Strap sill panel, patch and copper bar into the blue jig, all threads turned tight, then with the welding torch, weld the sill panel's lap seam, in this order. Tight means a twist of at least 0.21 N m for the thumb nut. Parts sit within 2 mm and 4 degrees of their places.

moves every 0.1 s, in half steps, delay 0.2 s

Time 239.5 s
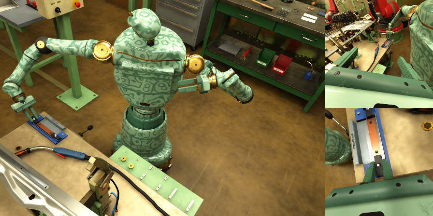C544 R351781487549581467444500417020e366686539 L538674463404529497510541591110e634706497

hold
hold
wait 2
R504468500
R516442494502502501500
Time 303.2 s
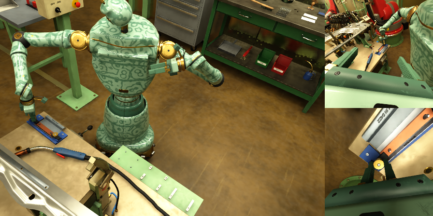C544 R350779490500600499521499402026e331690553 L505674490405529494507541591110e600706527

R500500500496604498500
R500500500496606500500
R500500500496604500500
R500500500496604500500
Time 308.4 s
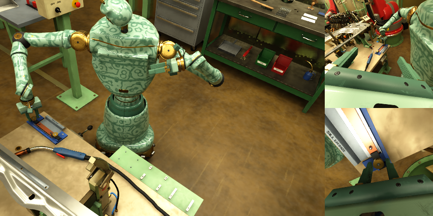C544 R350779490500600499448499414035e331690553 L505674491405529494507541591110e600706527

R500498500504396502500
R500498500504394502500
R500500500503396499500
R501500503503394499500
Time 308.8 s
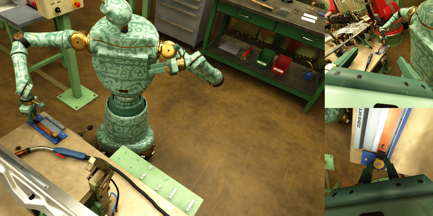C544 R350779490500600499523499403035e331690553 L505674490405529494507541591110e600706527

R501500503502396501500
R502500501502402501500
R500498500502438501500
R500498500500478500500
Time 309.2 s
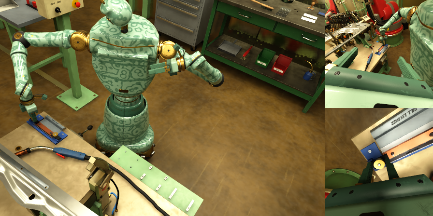C544 R350779490501600499578498437035e331690553 L505674491405529494507541591110e600706527

hold
hold
R500500500500500500465
hold
hold
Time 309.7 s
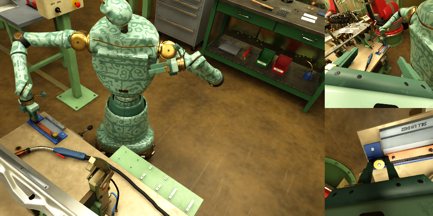C544 R350779490501600499584498445035e331690553 L505674491405529494507541591110e600706527

R499498502
hold
hold
R499498502500544500500
R499498502498588499500
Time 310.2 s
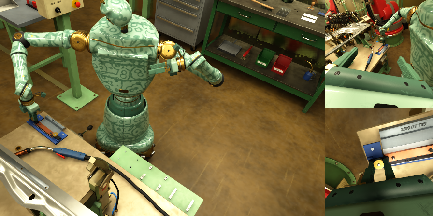C544 R350779490501600499584498446025e331690553 L505674490405529494507541591110e600706527

R499498502498604499500
R499498502498606499500
R499498502496606500500
R499498502496606500500
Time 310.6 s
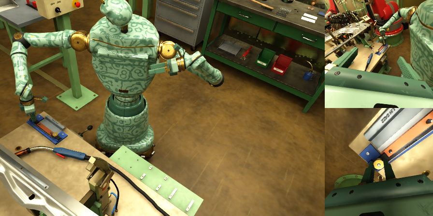C544 R350779490500600500529500404025e331691553 L505674490405529494507541591110e600706527

R499498502496606500500
R499498502496606500500
R497498501496606500500
R497498501496606500500
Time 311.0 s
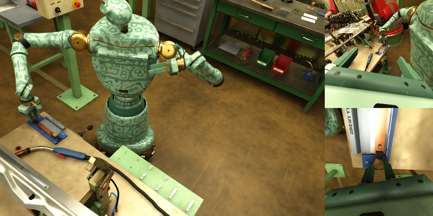C544 R350779490500600500453500412025e331691553 L505674490405529494507541591110e600706527

R497498501497606501500
R497498501497606501500
R497498501497606501500
R497498501496606503500
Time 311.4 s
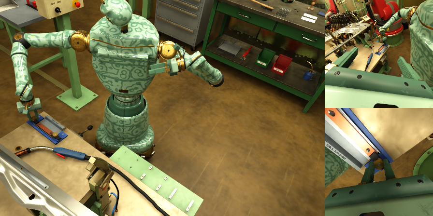C544 R350779490500600500402500479025e331691553 L505674490405529494507541591110e600706527

R497498501496606503500
R497498501497608501500
R497498501497608501500
R497498501497606501500
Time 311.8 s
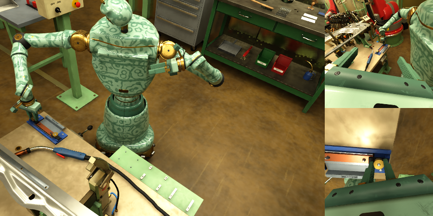C544 R350779490500600501411500545025e331692553 L505674490405529494507541591110e600706527

R497498501497606501500
R497498501497606501500
R497498501497606501500
R497498501497602501500
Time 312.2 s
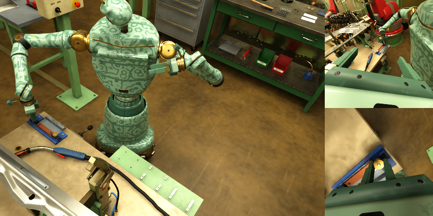C544 R350779490501600501469499595025e331692552 L505674490405529494507541591110e600706527

R497498501497578501500
R497498501497556501500
R497498501497544501500
R497498501497540501500
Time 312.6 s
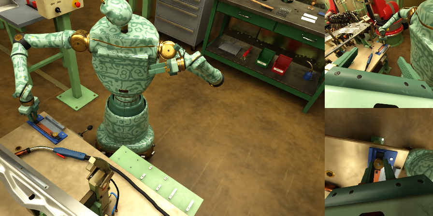C544 R350779490501600501527498596025e331692553 L505674490405529494507541591110e600706527

R497498501497542501500
R499498502497540501500
R499498502499530502500
R499498502500520500500
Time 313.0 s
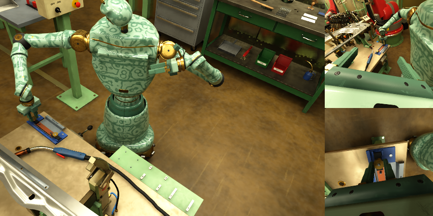C544 R350779490501600501556499583025e331692553 L505674490405529494507541591110e600706527

R499498502500518500500
R500498500500500500500
hold
hold
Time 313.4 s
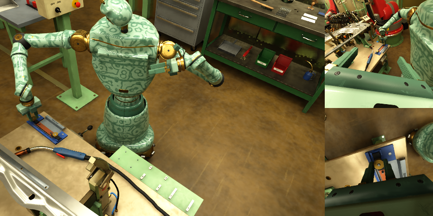C544 R350779490501600501561499579025e331692553 L505674490405529494507541591110e600706527

hold
hold
R500498500500498500510
hold
R501500503
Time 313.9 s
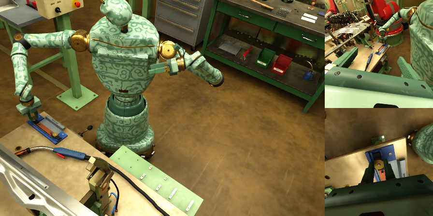C544 R350779490501600501559499580035e331692553 L505674491405529494507541591110e600706527

hold
hold
R500494500
R504470495500492500500
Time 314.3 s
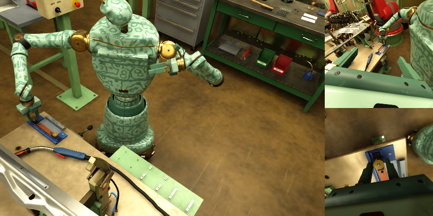C544 R350779490501600501559498581035e331692553 L505674491405529494507541591110e600706527

R513448491500480500500
R532458475500448500500
R548482461500418500500
R556498452501402498500
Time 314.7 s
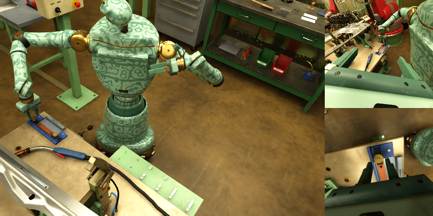C544 R353772487501600500543499590035e331691552 L505674491405529494507541591110e600706527

R557502450501398498500
R559502451500398500500
R559502451496400500503
R560502449492400498500
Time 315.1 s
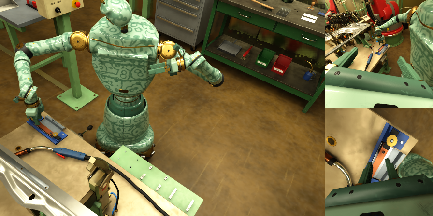C544 R367772476502600500462501593038e335705543 L505674491405529494507541591110e600706527

R557502450487400496500
R558500448480400495500
R559500446474402494505
R560500449470406492500
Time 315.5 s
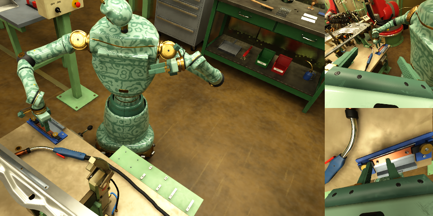C544 R378772466507599493414510550038e339711534 L505674490405529494507541591110e600706527

R560500449465404490503
R559498451462408486500
R561498452459410483505
R562498454457410479500
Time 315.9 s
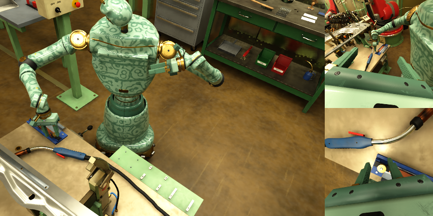C544 R393772454528593477406521472052e341714530 L505674491405529494507541591110e600706527

R563496457456410477504
R560494458456410477500
R559494460458412477503
R551496467461422479500
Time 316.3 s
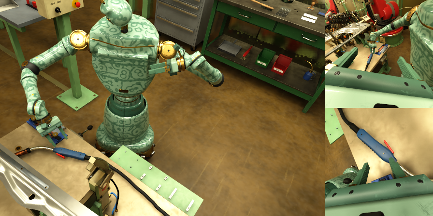C544 R404771446555580476442516420055e346719526 L505674491405529494507541591110e600706527

R541496475468438483500
R524496487480464490500
hold
hold
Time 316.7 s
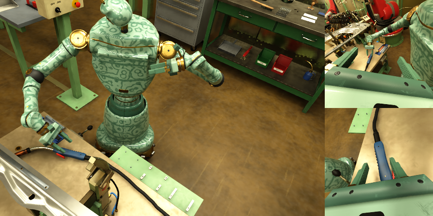C544 R413770440572568488483500401058e353722516 L505674490405529494507541591110e600706527

R499500502500500500500
R500500500
hold
R503500499
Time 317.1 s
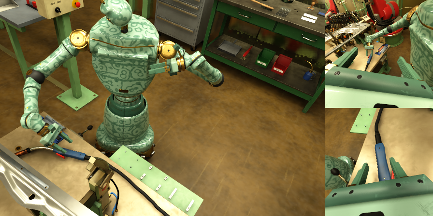C544 R413770440572568488484500401058e354722516 L505674490405529494507541591110e600706527

R515510496
R529522490500502500497
R535534488
R530540488
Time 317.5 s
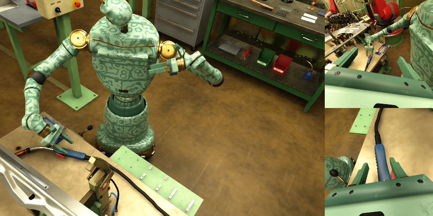C544 R416773439572568488484500401058e356724515 L505674491405529494507541591110e600706527

R519540493499500502497
R505532498
R499518502
hold
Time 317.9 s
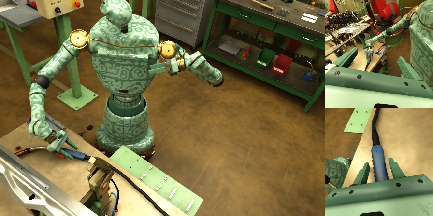C544 R421781437572568488483500401052e361727512 L505674490405529494507541591110e600706527

R500500500
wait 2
R500502500
R499504502
R499506502
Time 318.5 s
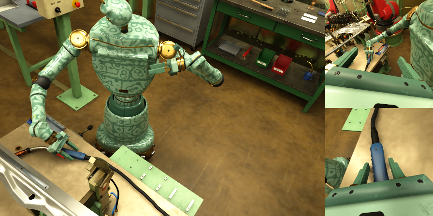C544 R421782437572568487483499401052e361728512 L505674490405529494507541591110e600706527

R500506500
R500506500
R500506500
R499506502
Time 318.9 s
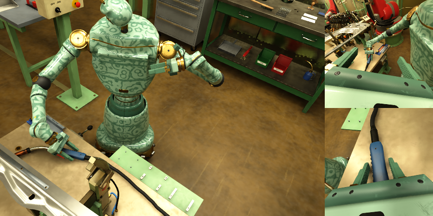C544 R420784437572568487483499401052e362728512 L505674490405529494507541591110e600706527

R500498500
hold
hold
hold
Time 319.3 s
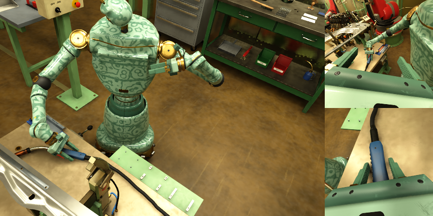C544 R420784437572568487483500401052e362728512 L505674490405529494507541591110e600706527

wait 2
R501498503500500500460
R501498503500500500460
R499498502500500500465
hold
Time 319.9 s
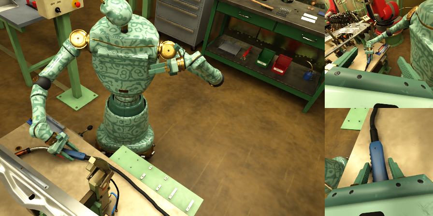C544 R421783437572568487483499401035e362728512 L505674490405529494507541591110e600706527

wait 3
L499498502
L494496499500502504500
L486492498500506513500e495510493
L476486495501508521500e490514489
L467480491501510529500e484520481
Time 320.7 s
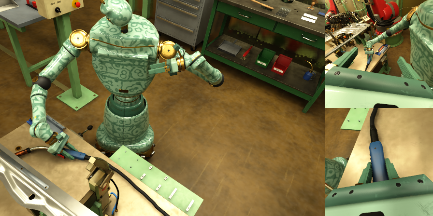C544 R421783437572568487483499402035e361728513 L504673490403525496507542591110e600707526

L459476485504512538500e479528474
L454474476507510546500e473534469
L449472467510504549500e467538467
L444476455517500553500e462540464
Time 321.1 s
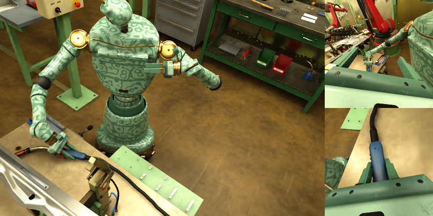C544 R421783437572569487483499402035e361728513 L497669488400504504505540591110e595713520

L439486442522494551500e454540462
L433506432529488545500e448542460
L420530426536482535500e444540460
L408558425542476523500e439538460
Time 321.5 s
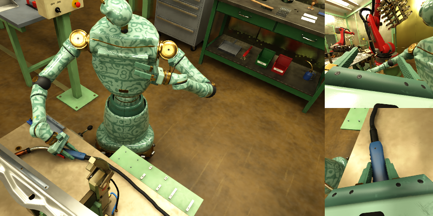C544 R421783437572569487483499402035e362728513 L484665477405468501492527596110e586721512

L397588433543474507500e439532462
L386620450545476490500
L381648472543478474500e437522465
L385664500538482463500e437518470
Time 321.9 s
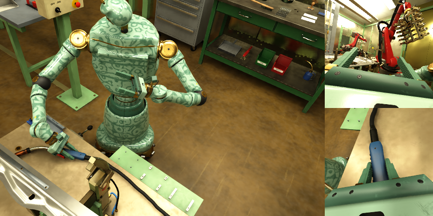C544 R421783437571569487483499402035e361728513 L464679462412459475474496597110e572728503

L392676526531486450500e439512471
L411674546522492444500e444506473
L431668560517500442500e450502476
L450652567510504443500e453500477
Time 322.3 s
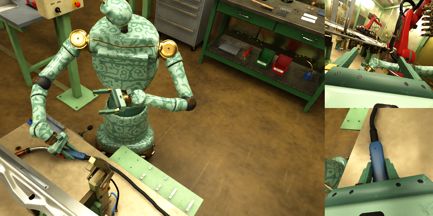C544 R421783437571569487483499402035e361728513 L438718464410498457458483589110e558733498

L469628565505506449500e460498481
L483604558503508457500e466496484
L491576547501508465500e473494487
L498550532501506476500
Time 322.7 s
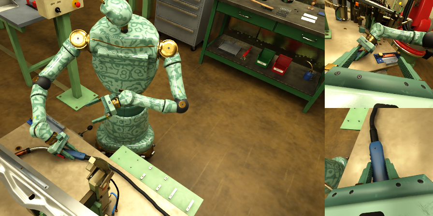C544 R421783437571569487483499402035e361728513 L430744476413529460457494590110e550733495

L498524517500502487500
L499508506
hold
hold
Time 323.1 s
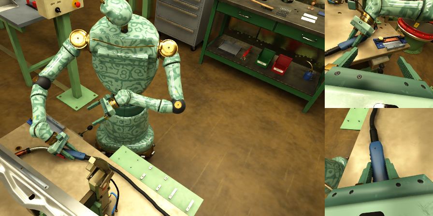C544 R421783437571569487483499402035e362728513 L430754481418542462459500591110e547733494

hold
hold
hold
L501498503
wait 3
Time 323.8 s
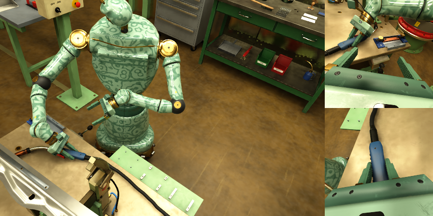C544 R421783437571569487483499402035e362728513 L430754482417542463459500591110e547733494

R501468503
R501436503502500496500
R501412512510502494500
R504410524520504490500
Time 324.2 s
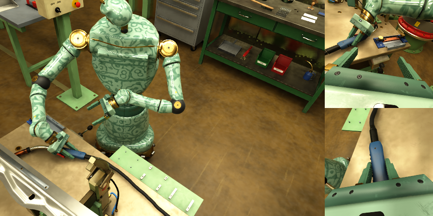C544 R421778437572568487482500402035e359726513 L430754481417542463459500591110e547733494

R504424533527506484500
R505444536530506483500
R504452538533506482500
R502454537533506482500
